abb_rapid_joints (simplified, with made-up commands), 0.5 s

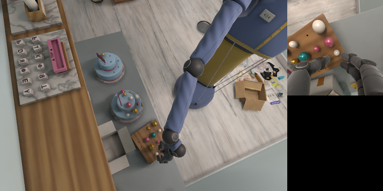R joints 59 0 -31 34 -58 -72 40, 1064 -72 137, 18 -14 -97, 80 60 7, 30, tips 0 -27 176, 15 26 178, -15 26 178. Torso joints 935. Base. Camera 1157 -250 1262, -31 -13 -94, -57 82 7
MoveAbsJ [59.0,0.4,-30.6,33.7,-57.5,-72.3,39.5], v10, fine, tool0;
g_MoveTo 30.0;
Set_thumb [0.0,-26.9,176.5];
Set_index [15.2,25.5,177.6];
Set_middle [-15.2,25.6,178.1];
Set_torso [935.2];
Set_base [0.0,0.0,0.0];

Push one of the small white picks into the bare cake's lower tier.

MoveAbsJ [59.9,0.0,-32.2,31.0,-52.9,-69.9,35.9], v30, fine, tool0;
Set_index [15.2,25.7,177.6];
Set_middle [-15.2,26.2,177.9];
Set_torso [933.7];
